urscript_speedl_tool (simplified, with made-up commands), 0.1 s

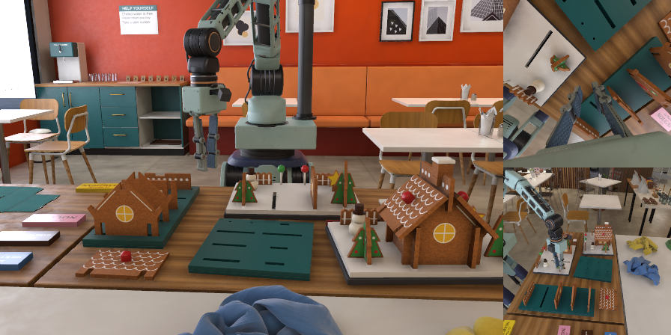R -111 247 1073, 0 100 1, -58 1 -82, 25. Base. Camera 382, 0 24 97, 100 1 0

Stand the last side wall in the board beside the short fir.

speedl(in_tool([-0.155, 0.107, 0.012, -0.02, 0.01, -0.69]), a=5)
rq_move(209)
set_base([0.000, 0.000, 0.00])
